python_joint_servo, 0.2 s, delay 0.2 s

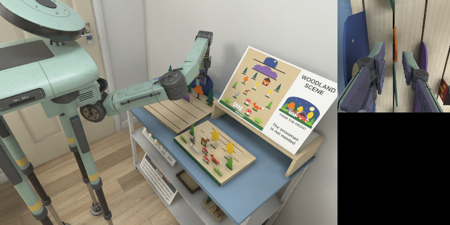R joints 45 109 -85 76 -73 100 -61, 804 -48 138, 0 0 -100, -100 -8 0, 24. Torso joints 576. Base. Camera 3 -839 824, 46 62 -63, 81 -59 1
arm.servo_j([0.783, 1.903, -1.478, 1.325, -1.267, 1.741, -1.069])
arm.gripper.move(0.024)
torso.move(0.576)
base.move(0.000, 0.000, 0.000)

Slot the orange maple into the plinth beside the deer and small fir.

arm.servo_j([0.792, 1.892, -1.483, 1.345, -1.275, 1.724, -1.064])
